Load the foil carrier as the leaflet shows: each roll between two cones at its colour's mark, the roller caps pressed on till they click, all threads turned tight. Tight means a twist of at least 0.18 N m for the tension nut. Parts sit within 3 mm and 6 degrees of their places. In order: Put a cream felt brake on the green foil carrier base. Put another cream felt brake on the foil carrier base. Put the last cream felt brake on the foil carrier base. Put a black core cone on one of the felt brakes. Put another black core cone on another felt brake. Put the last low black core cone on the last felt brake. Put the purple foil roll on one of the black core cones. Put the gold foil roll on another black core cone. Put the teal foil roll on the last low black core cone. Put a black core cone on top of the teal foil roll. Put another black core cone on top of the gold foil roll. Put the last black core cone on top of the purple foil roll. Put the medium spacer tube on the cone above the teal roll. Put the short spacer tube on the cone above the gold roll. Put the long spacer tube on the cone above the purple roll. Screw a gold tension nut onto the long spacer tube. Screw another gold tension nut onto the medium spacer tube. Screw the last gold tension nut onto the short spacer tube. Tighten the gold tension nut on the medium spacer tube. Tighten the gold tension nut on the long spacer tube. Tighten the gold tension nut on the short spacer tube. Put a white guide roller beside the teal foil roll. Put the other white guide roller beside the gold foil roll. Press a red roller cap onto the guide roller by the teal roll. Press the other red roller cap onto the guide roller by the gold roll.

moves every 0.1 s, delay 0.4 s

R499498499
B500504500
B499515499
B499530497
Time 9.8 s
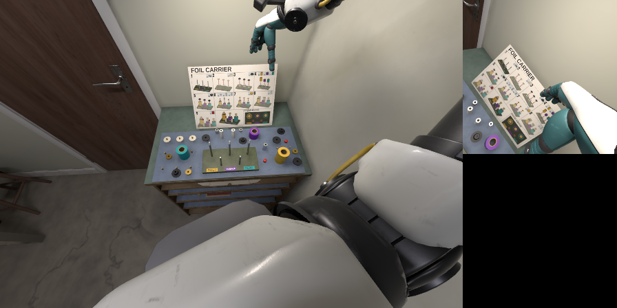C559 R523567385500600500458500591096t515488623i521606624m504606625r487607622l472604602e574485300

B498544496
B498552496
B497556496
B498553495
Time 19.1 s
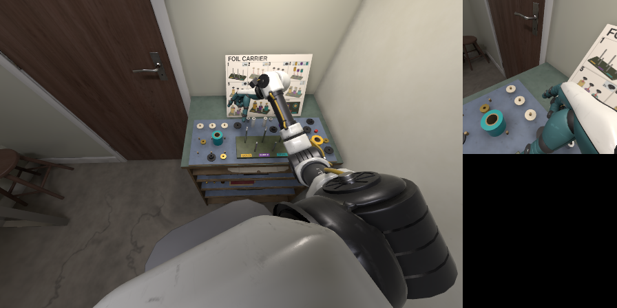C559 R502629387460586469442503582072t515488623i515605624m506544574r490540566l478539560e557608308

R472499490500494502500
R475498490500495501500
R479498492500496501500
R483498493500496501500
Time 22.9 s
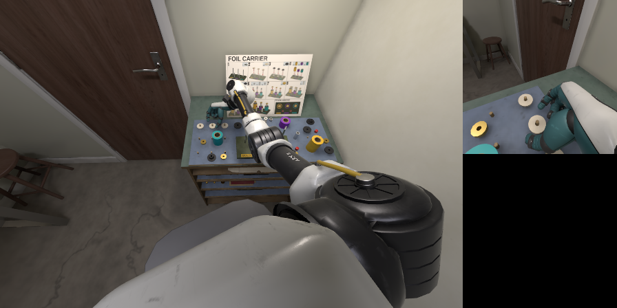C559 R474653393462584460427500569032t515513625i515577626m507544574r490540566l478539560e525598320

R500512499
R500509499500500500500
R500505499
hold
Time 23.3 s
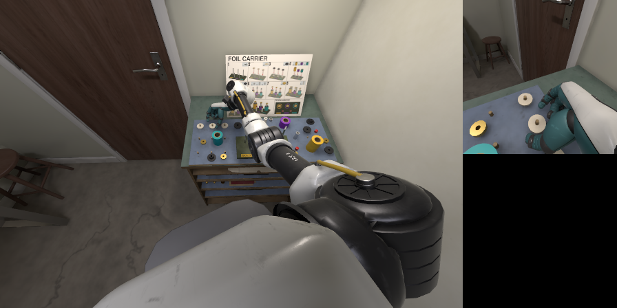C559 R474654393462584460427500569032t515514625i515579625m506544574r490540566l478539560e525598320

hold
Rt500502500i500499500
Rt500512500i500488500
hold
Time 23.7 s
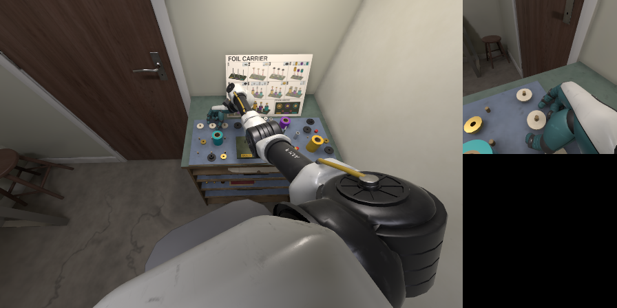C559 R474658394462584460427500569032t515514625i515579626m506544574r490540566l478539560e523594322

Rt500505500i500495500
Rt499506499i500495499m500500499r500500499l501500499
Rt499507498i500494498m500500497r500500497l501500497
hold
Rt500507499i501494499m500500497r500500497
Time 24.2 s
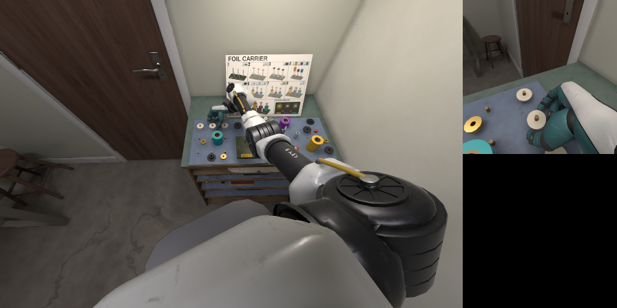C559 R474658394462584460427500569020t516522625i515570626m506544574r490540566l478539560e523594323

Rt500505499i500496499m500500497r500500497l500500498
Rm500500497l500500498
Ri500495499r500501498l500501498
hold
R499496498
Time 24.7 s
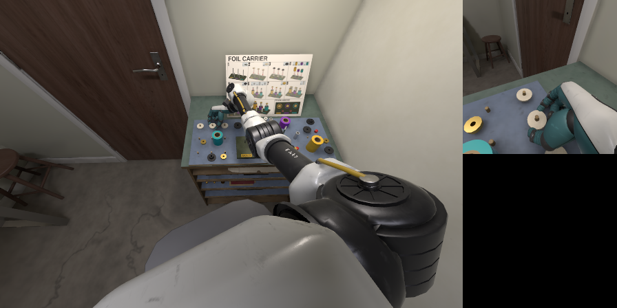C559 R474658394462584460427500569018t515523624i515569625m506544571r490540563l479540557e523594323

R499491498
R500486498
R501483498
R505482497
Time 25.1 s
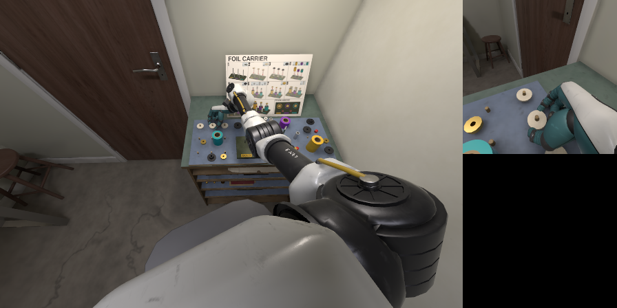C559 R474658394462584460427500569018t515523624i515569625m506544569r490541561l479540555e523594323

R511483494500499500500
R522480489500498500500
R532476485500496500500
R539472482500495500500i501494499m500500499
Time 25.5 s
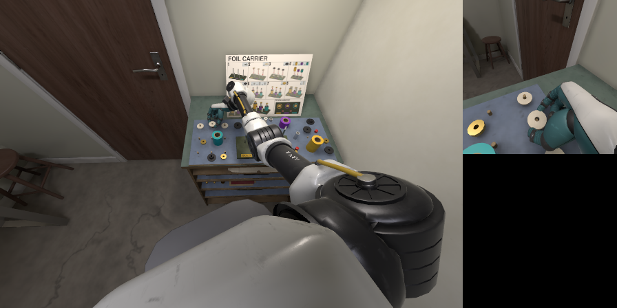C559 R474654394462584460427500569018t515523624i515569625m506544568r490541561l479541555e524597321

R542469481499494501500t500506499i501493499r499501499
R543469480499494501500t500507499m500500498r499501498l500500499
R544469480499494500500t500508499i501492499m500500497l500500498
R544471480499494500500t501509498i501491498r500501498l500501498
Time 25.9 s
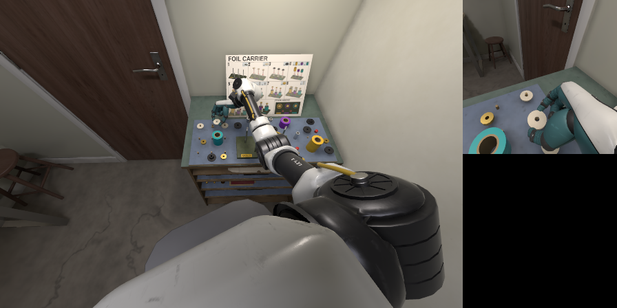C559 R483646390464584460426500567018t515523624i515569625m506544568r490541561l479541555e533603316

R543471481499494500500m500501498r500501498l500501498
R545472480500495501500m500501498r500501498l500501498
R545474480500495501500r500501498
R546478479499494501500
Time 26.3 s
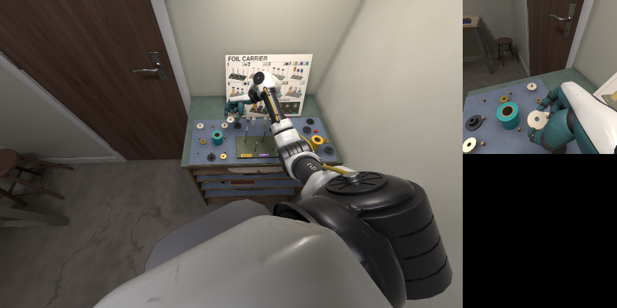C559 R500635382467584457421500561018t515523624i515569625m506544566r490542559l478541554e551606312

R545482480499494500500
R539491483499495500500
R529502487500497500500
R517511492500498501500
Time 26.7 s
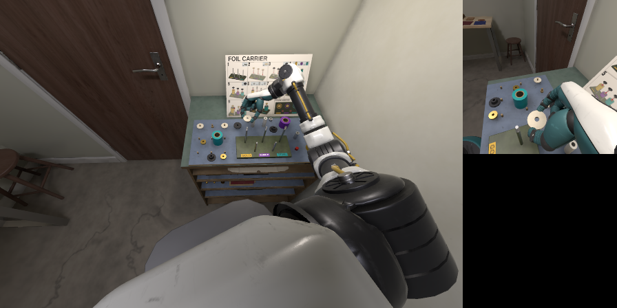C559 R519624374470584455416500555018t515523624i515569625m506545564r490543557l478542551e573599308

R508515496t500506499i501494499
R502512498499499500500t500505499i501496499m500499502r500499502l501499502
R500505499m500499503r500499503
Rm500499503r500499503l501499503
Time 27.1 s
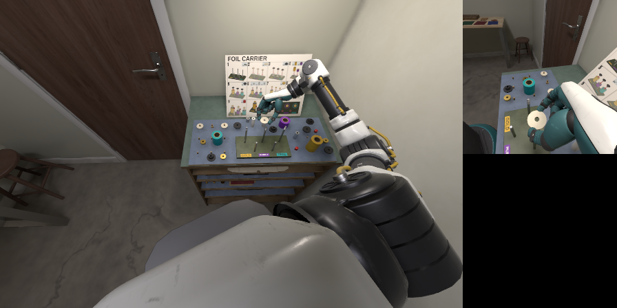C559 R534621368473584453413500549018t515523624i515569625m506545563r490543556l478542551e589589304

Rm500500502
hold
R499500498
R499502498
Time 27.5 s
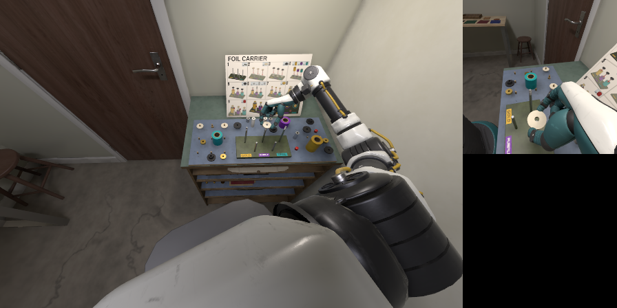C559 R537626367474583451412500548018t515523624i515569625m506544565r490542558l478541552e589590303

R499504498
R500506499
R499509499
R499513499
R499519498
